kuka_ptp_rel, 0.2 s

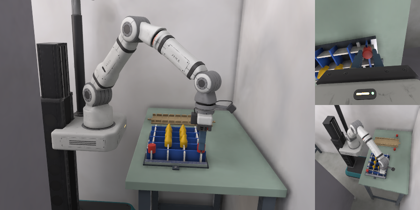R joints 38 36 85 0 60 -33, 531 -365 75, -2 1 -100, -7 -100 -1, 27. Torso joints 437. Camera 423 -1237 458, -6 96 -27, 100 6 2

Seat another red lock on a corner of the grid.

PTP_REL {A1 -0.01, A2 0.43, A3 0.44, A4 0.00, A5 -0.86, A6 0.02}
GRIP(0.3)
